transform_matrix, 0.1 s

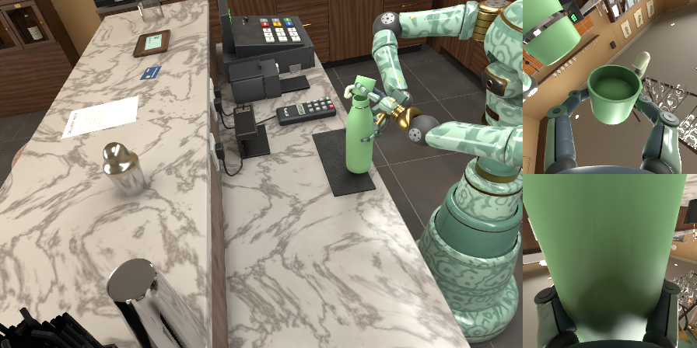R 472 22 151, 87 47 -12, -47 88 -1, 52, tips 0 -34 95, 0 29 96. L 460 48 308, 47 -84 26, 68 53 51, 38, tips 0 27 96, 0 -21 96. Camera 720 793 768, 2 -74 -67, -98 11 -15
right matrix: -0.105 -0.474 0.874 0.472 -0.063 0.881 0.470 0.022 -0.992 -0.005 -0.122 0.151; gripper: 0.052; thumb: 0.000 -0.034 0.095; index: 0.000 0.029 0.096
left matrix: 0.570 0.676 0.468 0.460 0.064 0.531 -0.845 0.048 -0.819 0.511 0.260 0.308; gripper: 0.038; thumb: 0.000 0.027 0.096; index: 0.000 -0.021 0.096

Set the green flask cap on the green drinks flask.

right matrix: -0.107 -0.471 0.875 0.472 -0.064 0.882 0.467 0.023 -0.992 -0.006 -0.124 0.151; gripper: 0.037; thumb: 0.000 0.004 0.083; index: 0.000 -0.018 0.070
left matrix: 0.463 0.740 0.487 0.460 -0.027 0.561 -0.827 0.034 -0.886 0.370 0.280 0.305; gripper: 0.023; thumb: 0.000 -0.009 0.077; index: 0.000 0.022 0.064
